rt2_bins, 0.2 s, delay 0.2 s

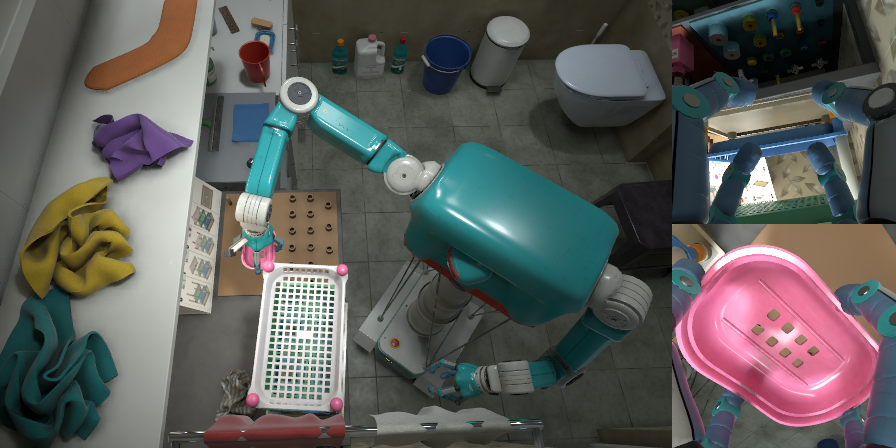R 366 -501 230, 9 -4 -100, -79 -61 -4, 118, tips 0 -66 123, 47 0 123, 0 66 123, -44 0 123. L 354 79 119, 37 -53 -76, 46 82 -34, 50, tips 0 32 123, 32 0 123, 0 -32 123, -32 0 123. Base. Camera 601 -95 1316, -35 -24 -91, -59 81 1

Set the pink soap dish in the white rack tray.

0 114 141 161 126 126 126 46 128 128 128 128 128 128 128 128 128 128 128 128 128 128 128 128 128 128 153 128 128 128 128 128 128 128 128 128 128 128 128 128 128 128
